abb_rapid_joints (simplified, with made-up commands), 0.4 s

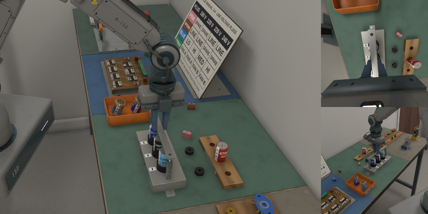R joints 3 25 13 105 -7 50 81, 541 63 973, 0 0 -100, 93 38 0, 17. Torso joints 515. Base. Camera 620 -697 1592, -8 80 -59, 99 14 4
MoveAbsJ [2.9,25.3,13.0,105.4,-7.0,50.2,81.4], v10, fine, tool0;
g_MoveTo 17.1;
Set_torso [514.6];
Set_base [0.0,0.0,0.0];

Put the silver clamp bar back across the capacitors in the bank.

MoveAbsJ [2.6,26.0,12.8,105.9,-7.2,49.1,81.6], v20, fine, tool0;
g_MoveTo 9.6;
